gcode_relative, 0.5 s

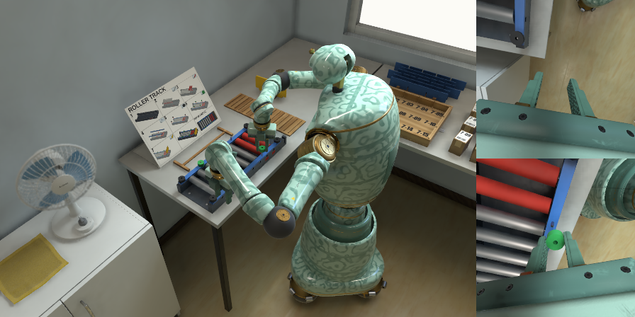R 369 87 910, 0 0 -100, -95 -30 0, 27. L 360 439 973, 1 0 -100, -97 25 -1, 41. Base. Camera -135 1190 1998, 36 -63 -69, -89 -45 -5

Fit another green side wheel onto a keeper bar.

T1 G91 G1 X5.7 Y-10.0 Z-14.8 A0.0 B0.0 C0.0 S0.0
